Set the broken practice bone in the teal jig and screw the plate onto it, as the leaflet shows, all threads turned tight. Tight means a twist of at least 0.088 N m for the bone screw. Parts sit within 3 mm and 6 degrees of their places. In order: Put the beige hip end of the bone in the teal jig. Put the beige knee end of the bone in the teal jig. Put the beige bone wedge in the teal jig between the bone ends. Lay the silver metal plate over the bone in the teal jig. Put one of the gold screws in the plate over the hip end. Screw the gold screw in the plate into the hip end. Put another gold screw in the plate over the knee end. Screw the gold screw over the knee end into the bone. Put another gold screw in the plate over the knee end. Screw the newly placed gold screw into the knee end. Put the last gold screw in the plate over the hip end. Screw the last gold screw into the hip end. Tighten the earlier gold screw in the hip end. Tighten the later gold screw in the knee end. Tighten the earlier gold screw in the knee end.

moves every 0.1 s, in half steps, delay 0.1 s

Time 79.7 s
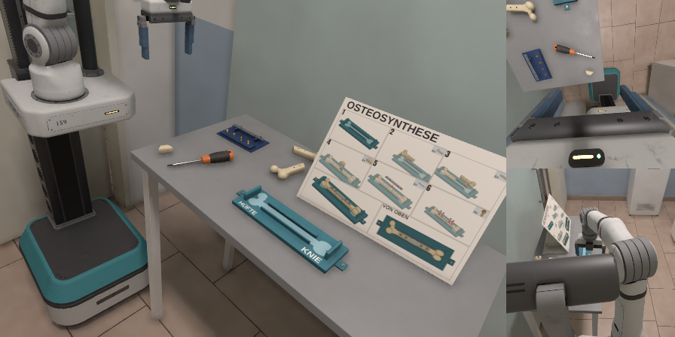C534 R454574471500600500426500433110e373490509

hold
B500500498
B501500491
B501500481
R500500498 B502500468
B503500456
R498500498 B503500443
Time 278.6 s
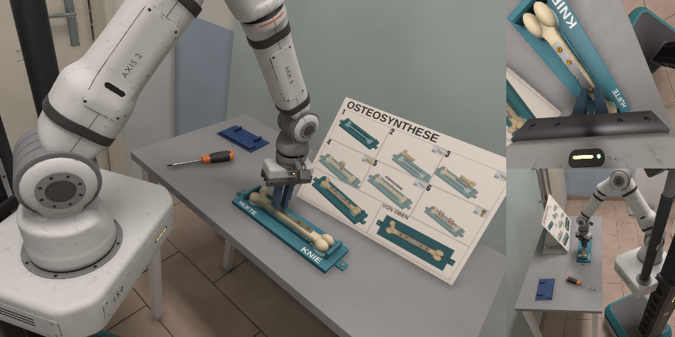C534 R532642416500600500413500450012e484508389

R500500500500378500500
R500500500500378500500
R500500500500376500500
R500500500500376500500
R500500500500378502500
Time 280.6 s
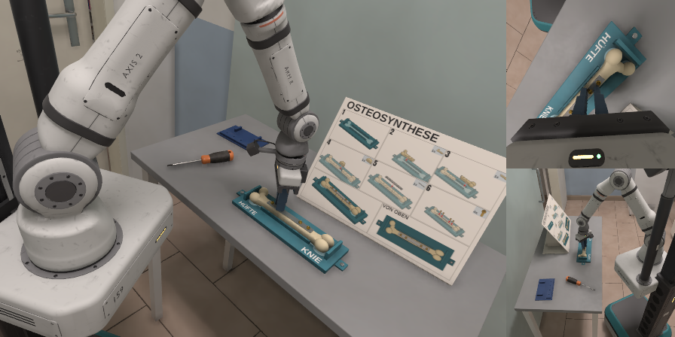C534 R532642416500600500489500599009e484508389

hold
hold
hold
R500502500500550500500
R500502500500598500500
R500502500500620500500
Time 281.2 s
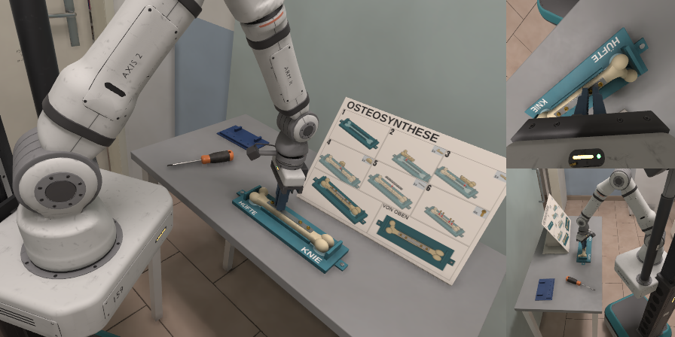C534 R532642416501600500489500599007e484508389

R500502500500624500500
R500502500500624500500
R500502500500624500500
R500502500500624500500
R500502500500624500500
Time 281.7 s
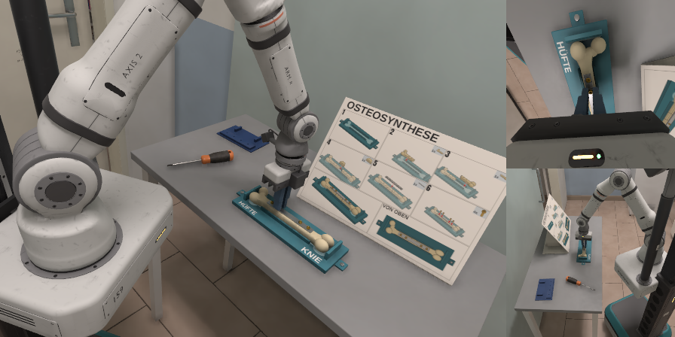C534 R532642416500600500583500556007e484508389

R500502500500624500500
R500500500500626500500
R500500500500626500500
R500500500500624500500
R500500500500622500500
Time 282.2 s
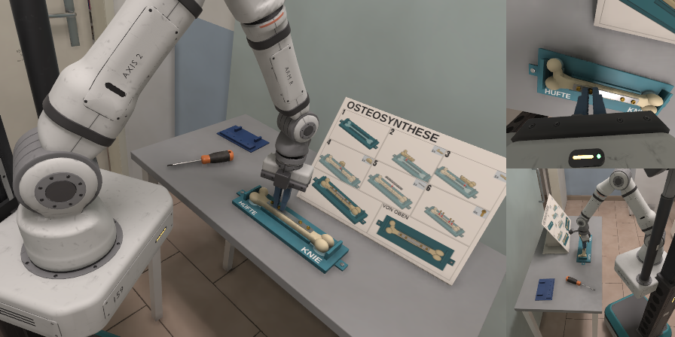C534 R532643416500600500580500440007e484509389

R500500500500622500500
R500500500500622500500
R500502500500622498500
R500502500500622498500
R500502500500622500500
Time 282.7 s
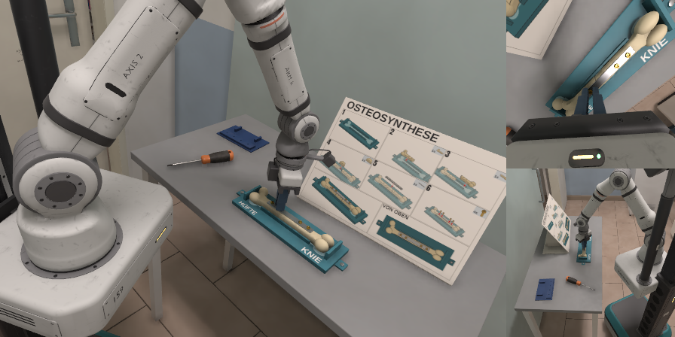C534 R532643416500600500494500400007e485509389

R500500500500622500500
R500500500500622500500
R500500500500622498500
R500500500500624500500
R500502500500624500500
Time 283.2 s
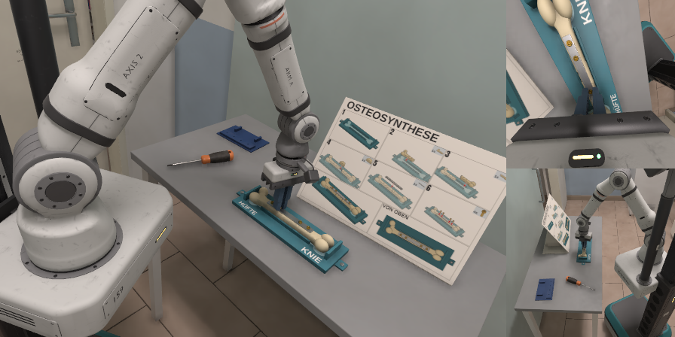C534 R532643416500600500404500471007e485509389

R500502500500622500500
R500502500500622500500
R500502500498614500510
R500500500498574500505
hold
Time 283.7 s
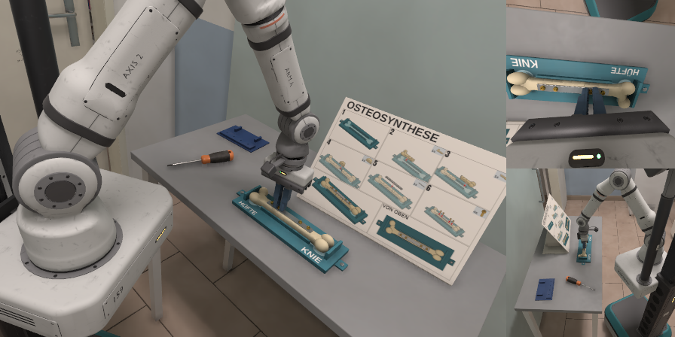C534 R532643416500600500423500563007e485509389

hold
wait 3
R500500500
hold
hold
R500498500500454500500
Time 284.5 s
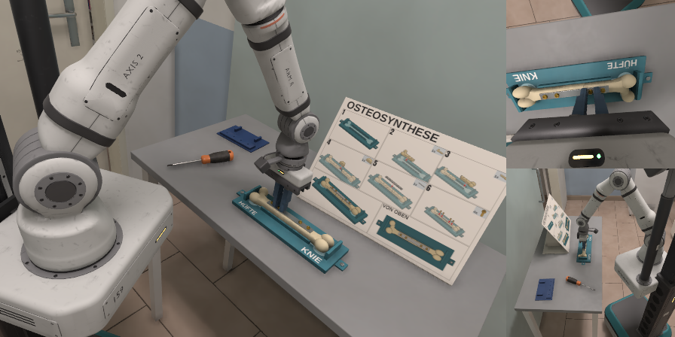C534 R532643416500600500431500572012e485509389

R500496500500408500500
R500494500502386500500
R500494500502384500500
R500498500500384500500
R500500500500384500500
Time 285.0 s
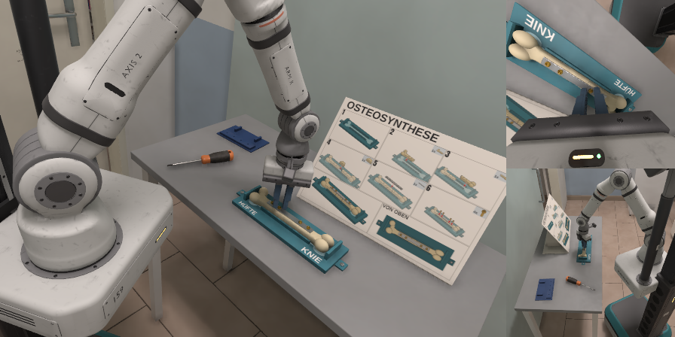C534 R532642416500600500401500486012e484508389

R500500500500384500500
R500498500500384500500
R498498500500384500500
R500500500500384500500
R500500500500384500500
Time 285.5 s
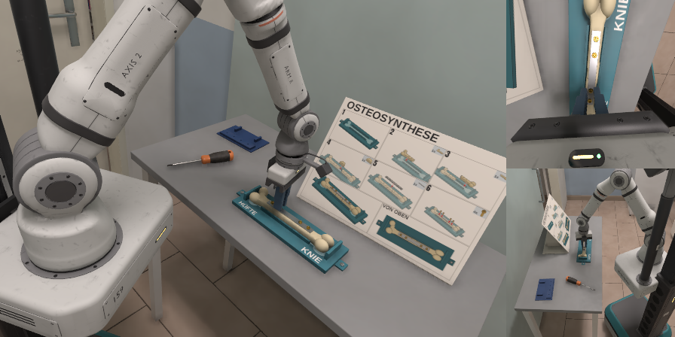C534 R532642416500600500463500407012e484508389

R500500500500384500500
R500500500500384500500
R500500500500386500500
R500500500500386500500
R500500500500384500500
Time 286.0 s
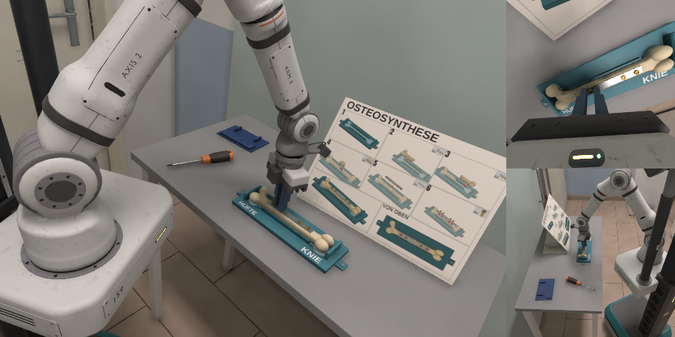C534 R532642416500600500553500415012e484508389

R500500500500384500500
R500502500500384500500
R500504500500384500500
R500506500500392500488
R500504500500430500500
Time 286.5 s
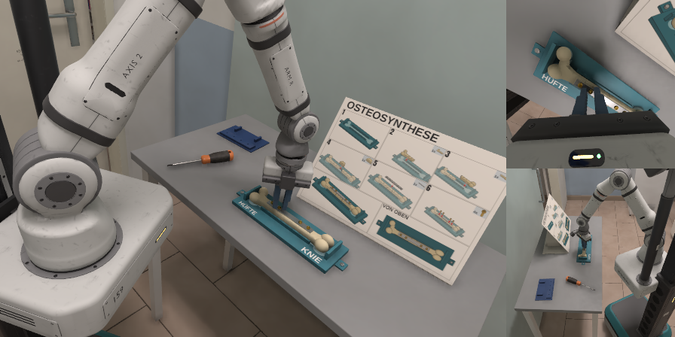C534 R532643416500600500599500512012e485509389

hold
hold
R498498500498500500500
hold
R500500500500500500500
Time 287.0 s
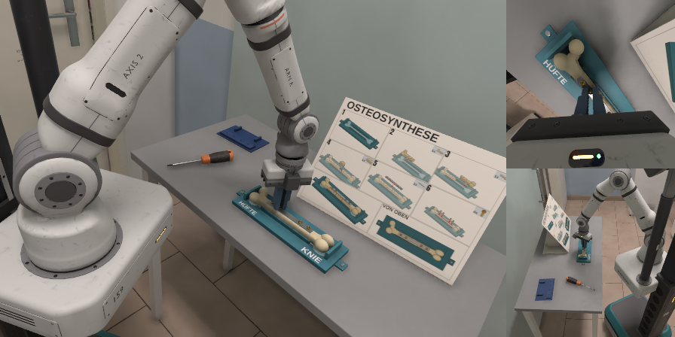C534 R532643416500600500597500524007e485509389

hold
hold
hold
R500500500500546500500
R500500500500594500500
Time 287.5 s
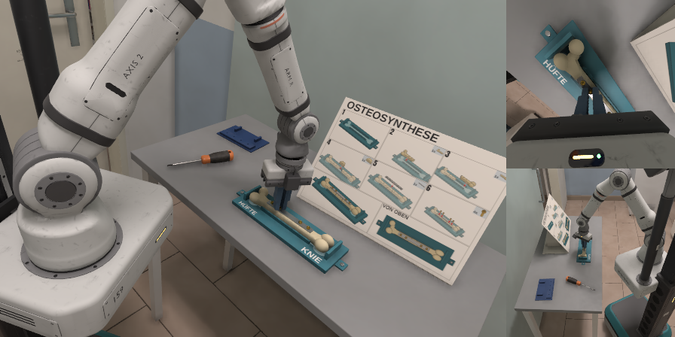C534 R532643416500600500598500521007e485509389

R500500500500614500500
R500500500500616500500
R500500500500616500500
R500500500500616500500
R500500500500616500500
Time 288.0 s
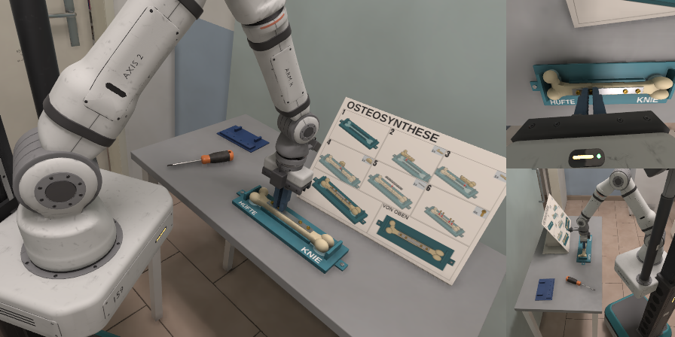C534 R532643416500600500569500427007e485509389

R500500500500616500500
R500498500500616500500
R500498500500616500500
R500500500500616500500
R500500500500616500500
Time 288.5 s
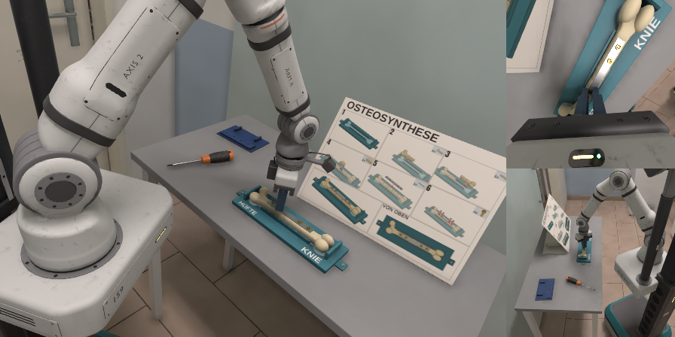C534 R532643416500600500471500404007e485509389

R500500500500616500500
R500500500500500500500
hold
hold
hold
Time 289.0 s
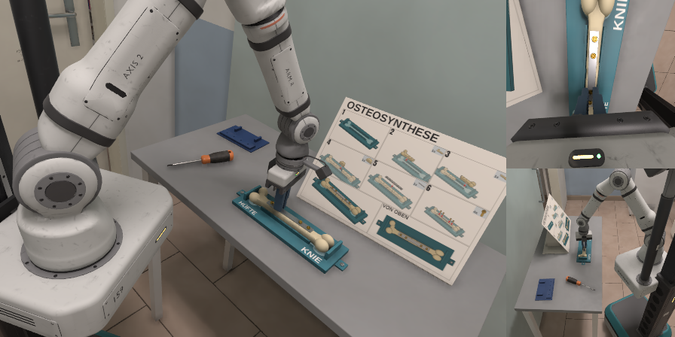C534 R532643416500600500443500418007e485509389

hold
R500500500500506500500
R500500500500536500500
R500500500500568500500
R500500500500584498500
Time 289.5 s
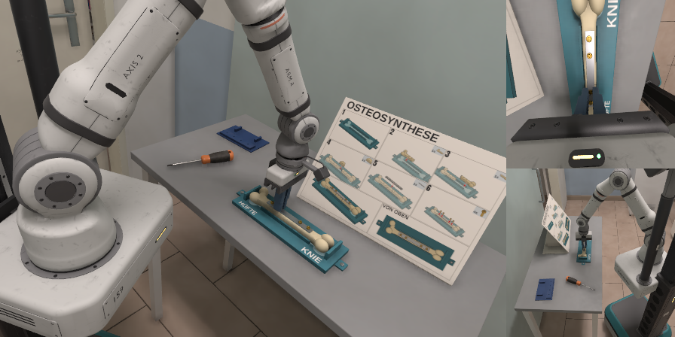C534 R532643416500600500430500428007e485509389

R500500500500588498500
R500500500500590500500
R502500502500590500500
R502500500500588500500
R500500500500588500500
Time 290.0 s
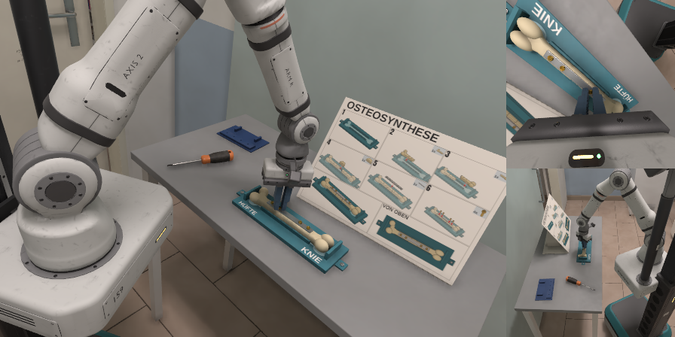C534 R532643416500600500400500500007e485509389

R500500500500590500500
R500500500500584498500
R500500500498554498500
hold
hold
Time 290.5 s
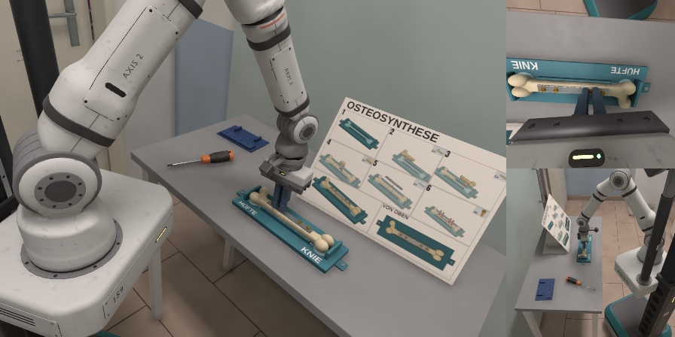C534 R532643416500600499420501559007e485509389

hold
R500500500502500500510
R500500500502500500507
hold
hold
hold
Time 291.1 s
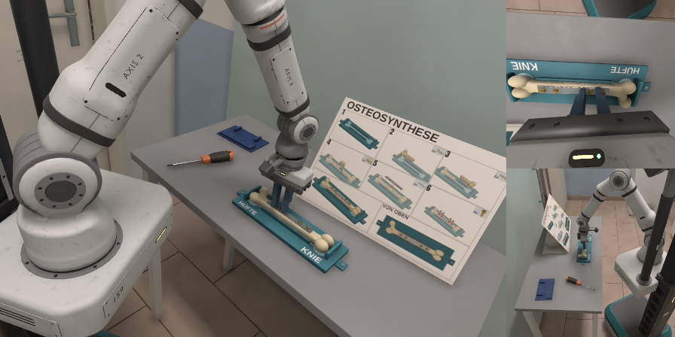C534 R532643416500600500419500559017e485509389

hold
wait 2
R500492502500480500500
R500484502500454500500
R498486504500422500500
R496492504500398500500
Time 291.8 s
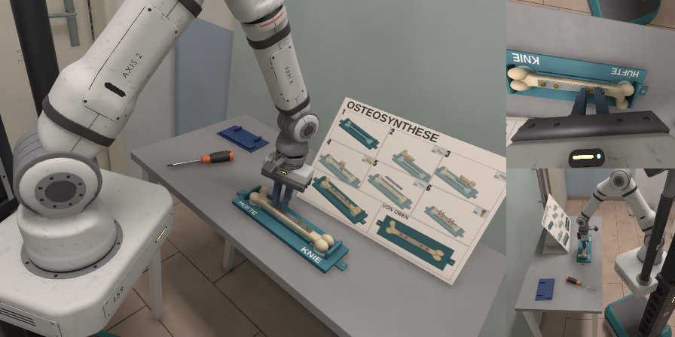C534 R532642416500600500411500546014e484508389

R496498504500384500500
R496500504500380500500
R493500505500380500500
R493500505500380500500
R495498506500380500500
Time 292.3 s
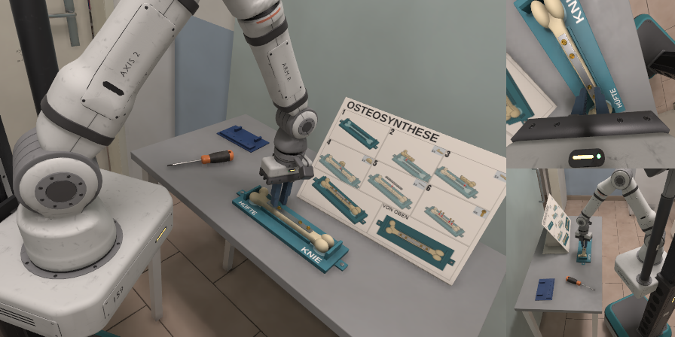C534 R531641417500600500420501441014e482507389

R495498506500382502500
R495500506500382502500
R496500504500380500500
R496500504500380500500
R496500504500380500500
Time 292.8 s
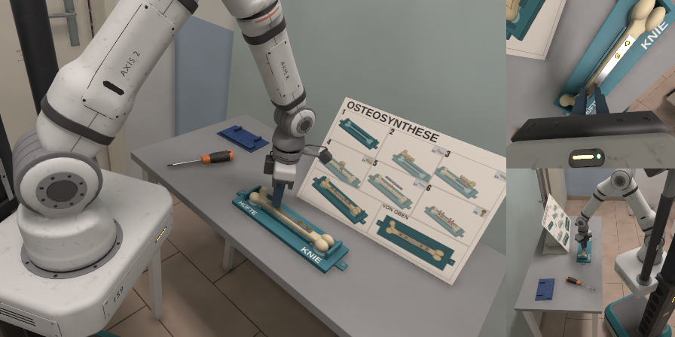C534 R529641418500600500504500400014e482507390

R495500506500380500500
R495500506502382500500
R496498504502382500500
R496500504500384500500
R496500504500400500500
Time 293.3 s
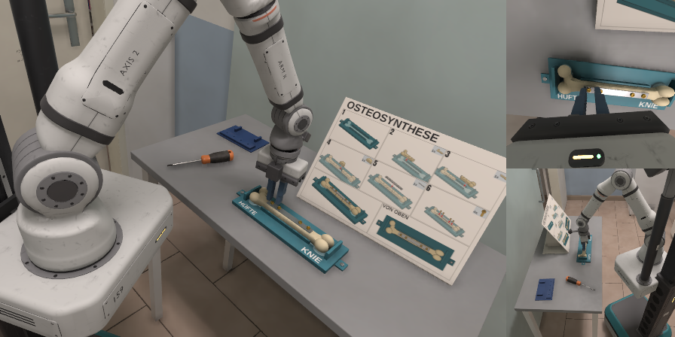C534 R528640419500600501594500466014e481507390

R498500504500424500500
R500500502500458500500
R500500500
hold
hold
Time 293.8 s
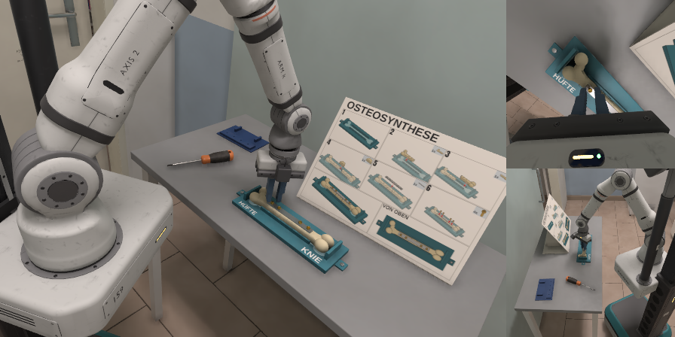C534 R528641420500600500599500511014e481507391

hold
R500504500
R498508498
R498510498
R500508500
R500506500
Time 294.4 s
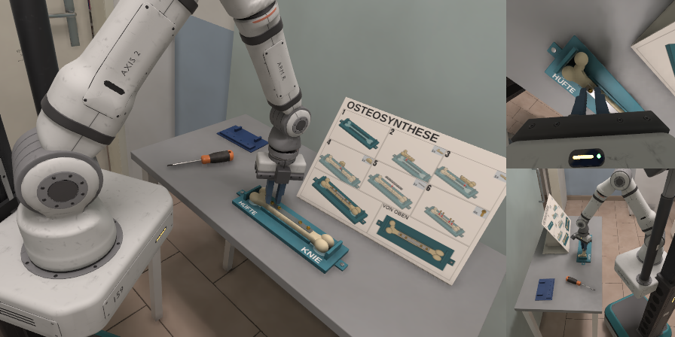C534 R528642420500600500599500511014e482508391

hold
hold
R500498500500500500486
hold
hold
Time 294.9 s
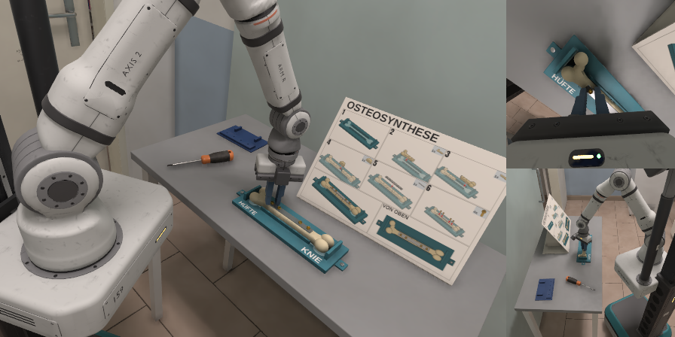C534 R528643420500600500599500511012e483508391

hold
hold
hold
R500500500500550498500
R500500500500598498500
R500500500500620500500
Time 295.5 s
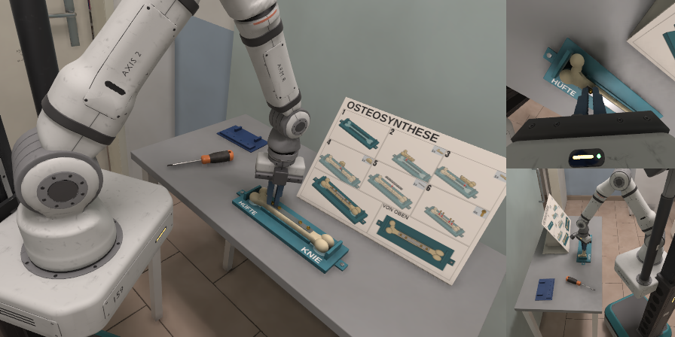C534 R528643420501600500597499477008e482508391

R500500500500622500500
R500500500500624500500
R500500500500618500500
R500500500500590500500
R500500500500560500500
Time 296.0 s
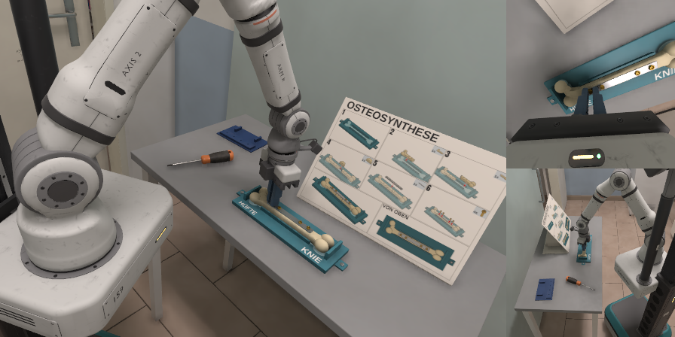C534 R528643420500600500537500407008e482508391

R500500500500544500500
R500500500500542500500
R500500500500540500500
R500500500500546500500
R500500500500574500500
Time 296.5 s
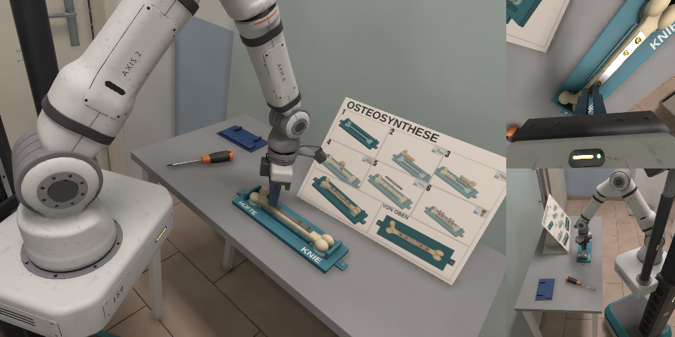C534 R528643420500600500496500400008e482508391

R500500500500602500500
R500500500500618500500
R500500500500618500500
R500500500500590500500
R500500500500486500500
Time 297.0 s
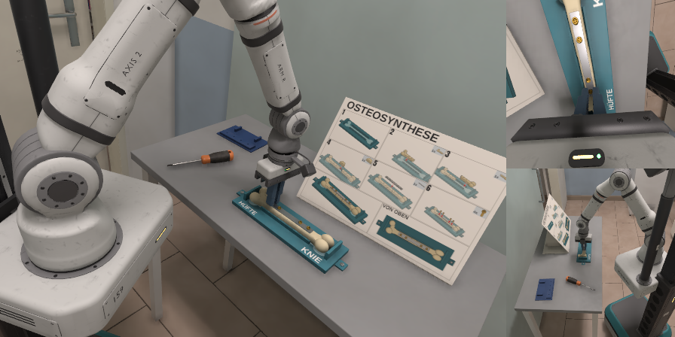C534 R528643420500600500415500447008e483508392

hold
hold
hold
hold
R500500500500540500500
R500500500500580500500
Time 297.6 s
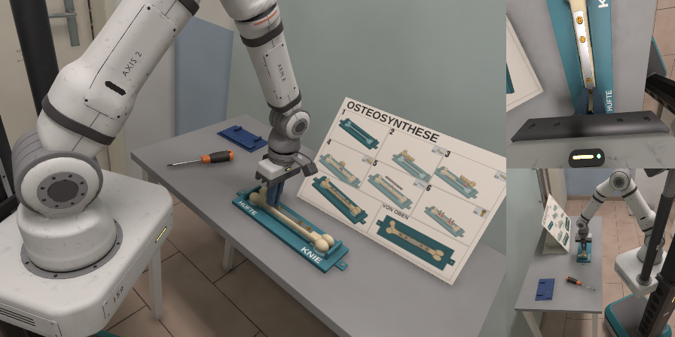C534 R528643420500600500426500433007e483508392

R500500500500598500500
R500500500500598500500
R500500500500598500500
R500500500500600500500
R500500500500600500500
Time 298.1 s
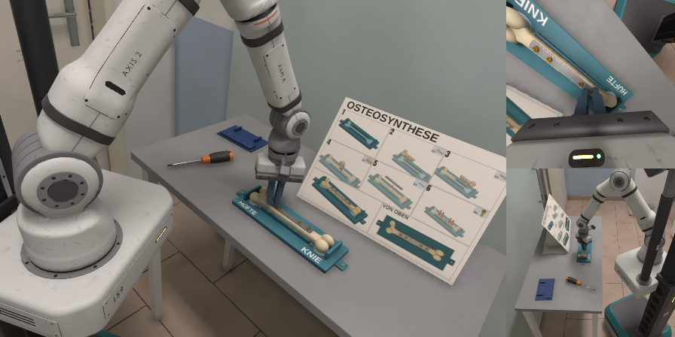C534 R528643420500600500400500505008e483508391

R500500500498592500500
R500500500498560500500
hold
hold
hold
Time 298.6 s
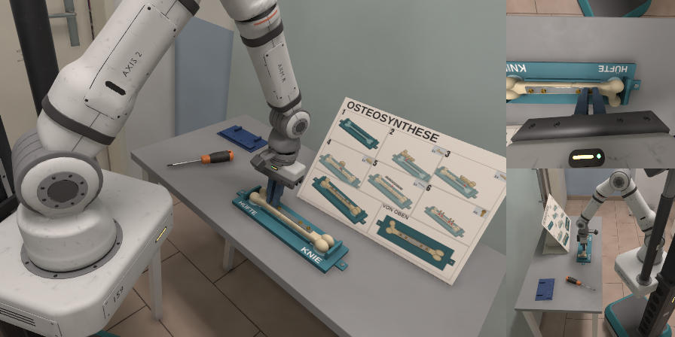C534 R528643420500600500422500562007e483508392

R500500500500500500510
R500500500500500500507
hold
hold
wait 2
R502490498500482500500
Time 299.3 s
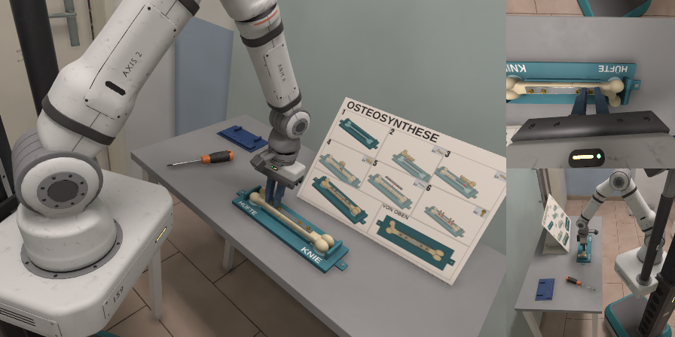C534 R528643420500600500422500562014e483508392

R505482494502458500500
R509486489502428500500
R513494485500404500500
R517500485500392500500
R515500487500390500500
